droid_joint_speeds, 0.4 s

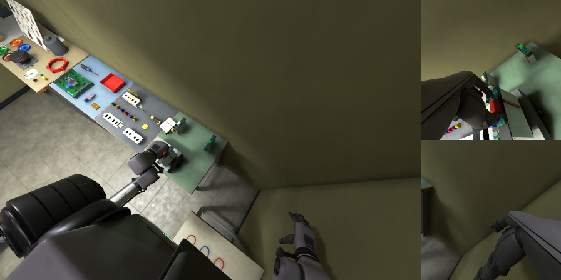R joints -38 22 142 6 -65 18, 283 -312 1120, 0 0 -100, 100 0 0, 96, tips 15 -12 123, 26 105 124, 5 106 125, -16 106 122, -40 102 103. L joints -45 18 129 -12 -54 30, 235 368 1051, -6 15 -99, -98 -20 3, 9, tips 15 -29 124, 22 -62 125, 5 -44 63, -12 -42 56, -28 -40 51. Torso joints 722. Base. Camera 206 32 1809, 30 21 -93, 57 -82 0

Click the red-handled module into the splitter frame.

[0.00, 0.00, 0.00, 0.00, 0.00, 0.00, 0.00, 0.000, 0.000, 0.000, 0.000, 0.000, 0.000, 0.000, 0.000, 0.000, 0.000, 0.000, 0.000, 0.000, 0.000, 0.000, 0.00, 0.00, -0.01, 0.00, 0.01, 0.00, 1.00, 0.000, 0.000, 0.000, 0.000, 0.000, 0.000, 0.000, 0.000, 0.000, 0.000, 0.000, 0.000, 0.000, 0.000, 0.000, 0.000, 0.000, 0.000, 0.000]
